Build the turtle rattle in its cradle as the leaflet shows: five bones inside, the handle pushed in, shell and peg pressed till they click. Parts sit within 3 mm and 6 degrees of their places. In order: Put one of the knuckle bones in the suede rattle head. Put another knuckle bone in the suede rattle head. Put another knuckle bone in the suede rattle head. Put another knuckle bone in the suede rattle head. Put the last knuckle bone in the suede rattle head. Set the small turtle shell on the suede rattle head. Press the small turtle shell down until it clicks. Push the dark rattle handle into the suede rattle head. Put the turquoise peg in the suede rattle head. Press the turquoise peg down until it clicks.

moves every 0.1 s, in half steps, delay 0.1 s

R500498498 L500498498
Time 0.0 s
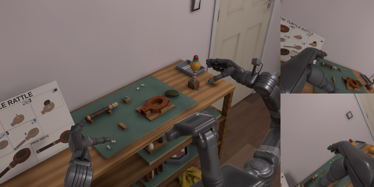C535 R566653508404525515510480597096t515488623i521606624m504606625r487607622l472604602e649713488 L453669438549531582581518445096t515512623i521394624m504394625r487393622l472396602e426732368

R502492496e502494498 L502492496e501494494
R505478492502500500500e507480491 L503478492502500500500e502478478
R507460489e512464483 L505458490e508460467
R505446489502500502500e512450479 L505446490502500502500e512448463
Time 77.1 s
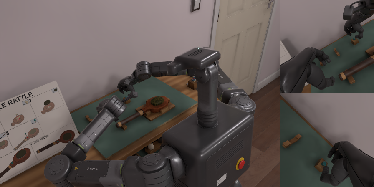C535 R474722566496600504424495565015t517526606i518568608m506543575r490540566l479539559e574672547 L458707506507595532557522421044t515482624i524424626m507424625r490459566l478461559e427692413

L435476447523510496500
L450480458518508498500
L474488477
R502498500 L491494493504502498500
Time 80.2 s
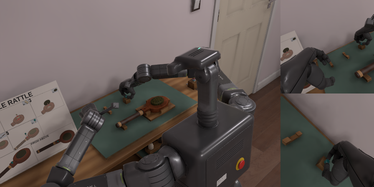C535 R474725566496600503424495564001t517535606i519559608m506543571r490540563l479539557e574674547 L446702496513588545552533421044t515482624i524424626m507424625r490459566l478461560e425692384

R525456473t505526481i507473478m500500497r500500497
R544452448i507472477m500500497r500500497l500500498e540468504
R564464429
R573484418m500500497r500501497l500501498
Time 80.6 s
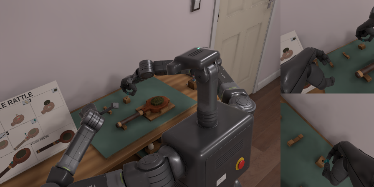C535 R478717561496600504424494564000t517536606i518559609m506543567r490540560l479540554e579670548 L445702496513588545552533421044t515482624i524424626m507424625r490459566l478461560e425692384

R578498412
R574500416
R560504432m500501498r499501499l500501499e538496500
R544506450
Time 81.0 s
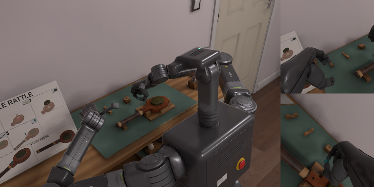C535 R491715546495600504424494564000t517536606i518559609m506543564r490541557l479541552e590669549 L446702496513588545552533421044t515482624i524424626m507424625r490459566l478461560e425692384

R523504472
R509502489m500501499r500502499
hold
hold
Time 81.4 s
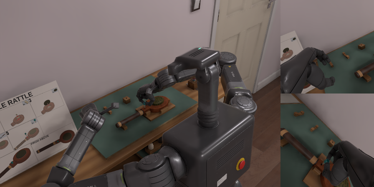C535 R498716537496600504424494564001t517536606i518559609m506545563r490542556l478542551e594669549 L446702496513588545552533421044t515482624i524424626m507424625r490459566l478461560e425692384

hold
R502504500498500502500
R502508500496500504500
R504512500496500504500
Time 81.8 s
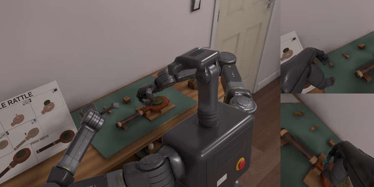C535 R498717538496600503424495564001t517536606i518559609m506545562r490543556l478542551e594669549 L446702496513588545552533421044t515482624i524424626m507424625r490459566l478461560e425692384

R502512500
R502514498
R502516498
R502520498
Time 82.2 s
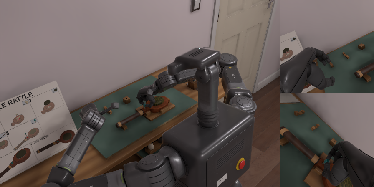C535 R498719538494600501424495564001t517536606i518559609m506545562r490543556l478542551e595671549 L446702496513588545552533421044t515482624i524424626m507424625r490459566l478461560e425692384

R502522500
R502514500
hold
R502506500
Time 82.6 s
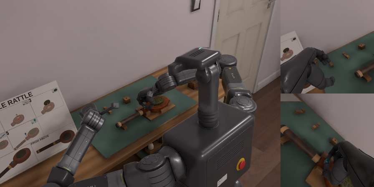C535 R498722538493600501424494564001t517536606i518559609m506545562r490543556l478542551e595672549 L446702496513588545552533421044t515482624i524424626m507424625r490459566l478461560e425692384

R502504500
hold
hold
R502500498500500500500t502514492i504483490
Rt500499500i500499500
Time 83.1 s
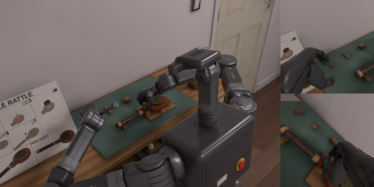C535 R498722538494600501424494564001t517536606i518559609m506545562r490543556l478542551e595672549 L446702496513588545552533421044t515482624i524424626m507424625r490459566l478461560e425692384

Ri500501500
R502498498t500498500i500502500
R502492498t500498500i500503500
R502484498502500500500t500497501i500503500
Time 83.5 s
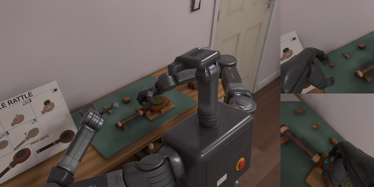C535 R498722538494600501424494564003t517534606i518560609m506545562r490543556l478542551e595672549 L446702496513588545552533421044t515482624i524424626m507424625r490459566l478461560e425692384

R500480498504500498500t500495500i499506499m500499504r500498503l500500502
R500480498504500496500i499504499m500498507r500497504l500499503
R500486500502500496500i499502499m500499508r500498506l501497504
R502492500m500499507r500499503l501498505
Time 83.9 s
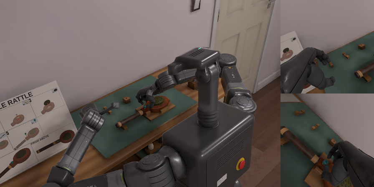C535 R498719538495600503424494564009t517530606i518565608m506544564r490542557l478542552e594671549 L446702496513588545552533421044t515482624i524424626m507424625r490459566l478461560e425692384

Ri500499500m500500505r500500502l500500503
Rr500500502l500500503
hold
Rt500505501i501495500m500500501r500500504l501499503
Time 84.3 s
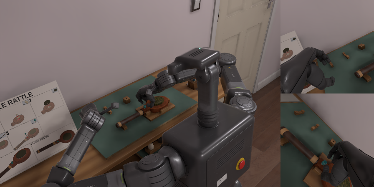C535 R498718538496600503424495564011t517529606i517566608m506543573r490540563l478539558e594670549 L446702496513588545552533421044t515482624i524424626m507424625r490459566l478461560e425692384

hold
Rt500504500i500495499
Ri500495500
Rt500501500i500495500
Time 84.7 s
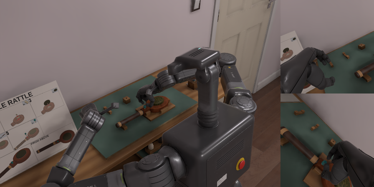C535 R498718538496600503424495564004t517533607i518561608m506543574r490540566l479539560e594670549 L446702496513588545552533421044t515482624i524424626m507424625r490459566l478461560e425692384

Rt500501500i500495500
Rt500503500i501495500
Rt500503500i501495500
Rt500503500i500495500
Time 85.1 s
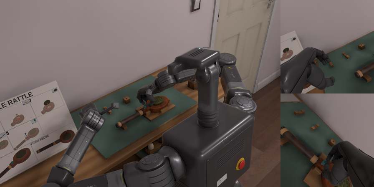C535 R498718538496600503424495564000t517535606i519556608m506543574r490540566l479539560e594670549 L446702496513588545552533421044t515482624i524424626m507424625r490459566l478461560e425692384

Rt500503500i500497499
Rt500503500
Rt500504500
Rt500505500i500499500
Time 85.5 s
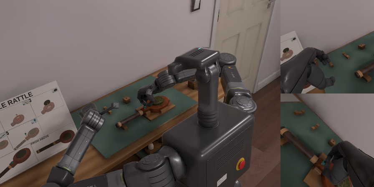C535 R498718538496600503424495564000t517538607i519552608m506543574r490540566l479539560e594670549 L446702496513588545552533421044t515482624i524424626m507424625r490459566l478461560e425692384

Rt501502498i501497498l500500499
Rt501505496i501493496m500500497r500500497l500500497
Rt501502498i501496498l501500497
R500500500t500502499m500500497r500500497
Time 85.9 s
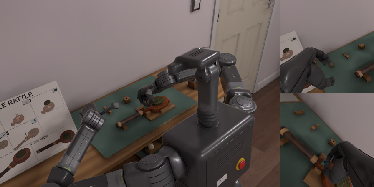C535 R498718538496600503424495564000t518540606i519551607m506543572r490540564l479539558e594670549 L446702496513588545552533421044t515482624i524424626m507424625r490459566l478461560e425692384

R500502500m500500497r500500497l500501498
R500510500t500502499i500498499
R502516498m500501498r500501498
R502520498l500501499
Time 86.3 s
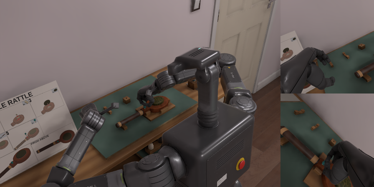C535 R498719538496600503424495564000t517540606i519551607m506543569r490540561l479540556e594671549 L446702496513588545552533421044t515482624i524424626m507424625r490459566l478461560e425692384

R504524498500502498500t502512493i502489493
R504528500t504522485i505481485m500500499e498506502
R504532500t505527480i506476480m500500497r500501498l500501498e498506502 Le498494500
R502526502r500501497
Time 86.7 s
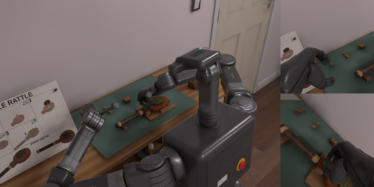C535 R498721538496600504424494565000t517541605i520551606m506544568r490541561l478540555e593672549 L446702496513588545552533421044t515482624i524424626m507424625r490459566l478461560e425692384

R502522500m500500497l500501498
Rm500501498r500501497l500501498
Rm500501498
Rl500500498
Rm500500499
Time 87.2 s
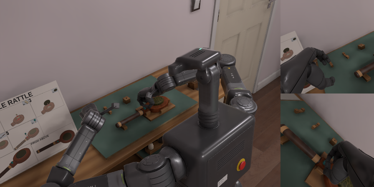C535 R498721538495600504424494565000t517541605i520551606m506545564r490543556l478542552e593672549 L446702496513588545552533421044t515482624i524424626m507424625r490459566l478461560e425691384

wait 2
R502516500500500498500t505523483i505480483l500500501
R502504498502500500500t502509495i501496495m500499505r499499502l500500503
R502476498502500504500t500486501i498517501m500499509r500498507l501498506
R506442501501500508500t499478502i497525501m500500507r500498509l501498507
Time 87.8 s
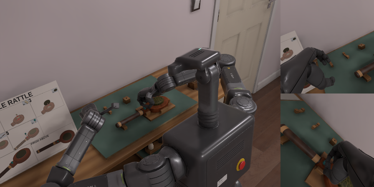C535 R498721538495600505424493565000t517541605i519551606m506544564r490543556l478542552e593672549 L446702496513588545552533421044t515482624i524424626m507424625r490459566l478461560e425691384

R525414509504500519500t498478503m500500503
R553414516507500527500t499487502i498512501m500500504r500500504l501499503
R580434527507500531500t500495500l500500501e634500474
R597452537507498531500r500500501l500500501e652508454
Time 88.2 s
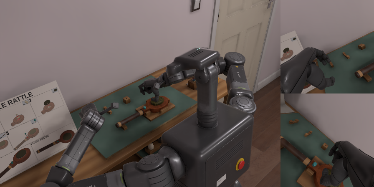C535 R504706540481598508426480564025t516519607i516575607m507544572r490541566l479539559e603669548 L445702496513588545552533421044t515482624i524424626m507424625r490459566l478461560e425691384

R604462542507498531500
R600466539507498529500
R587472532503500525500
R566476525504500519500
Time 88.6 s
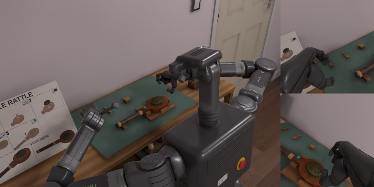C535 R523698548461591512431462562026t516518607i516576608m507544574r490541566l478539560e634672536 L446702496513588545552533421044t515482624i524424626m507424625r490459566l478461560e425690384

R537486514503500510500
R513494506
hold
hold
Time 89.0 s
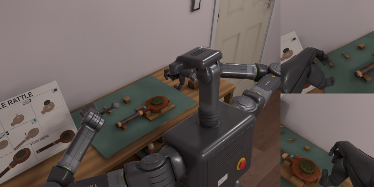C535 R530696551455588513434457562026t516518607i516576608m507544574r490541566l478539560e646673526 L446702496513588545552533421044t515482624i524424626m507424625r490459566l478461560e425690384

hold
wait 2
R498500498
hold
hold
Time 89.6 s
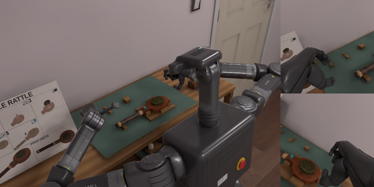C535 R529696551455588513434457562026t516518607i516576608m507544574r490541566l478539560e646673527 L446702496513588545552533421044t515482624i524424626m507424625r490459566l478461560e425690384

hold
hold
hold
hold
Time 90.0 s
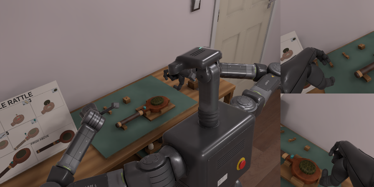C535 R529696551455588513434457562026t516518607i516576608m507544574r490541566l478539560e646673527 L446702496513588545552533421044t515482624i524424626m507424625r490459566l478461560e425690384

hold
hold
hold
hold
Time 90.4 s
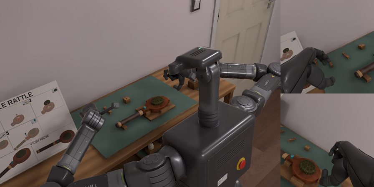C535 R529696551455588513434457562026t516518607i516576608m507544574r490541566l478539560e646673527 L446702496513588545552533421044t515482624i524424626m507424625r490459566l478461560e425690384

done
